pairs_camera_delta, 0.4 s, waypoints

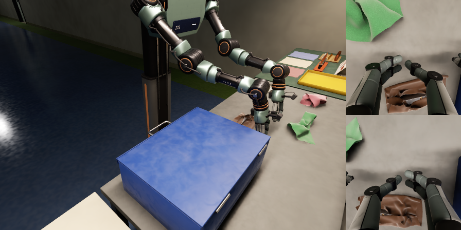R 420 86 930, 33 80 51, -62 58 -52, 6, tips 0 -12 146, 12 11 147, -12 11 146. L 526 17 1038, 2 97 23, -66 19 -73, 5, tips 0 12 145, 12 -10 147, -12 -11 146. Base. Camera 1458, 0 -84 -54

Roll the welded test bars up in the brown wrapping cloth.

R: position x=-3 y=-3 z=+0 rotation rx=-0.2 ry=+0.1 rz=-0.1 grip=-1 index index_x=+0 index_y=+0 index_z=+0 middle middle_x=+0 middle_y=+0 middle_z=+0 | L: position x=-2 y=-3 z=+0 rotation rx=-0.2 ry=+0.1 rz=-0.2 index index_x=+0 index_y=+0 index_z=+0 | base forward=-3 left=+0 turn_left=+0.0
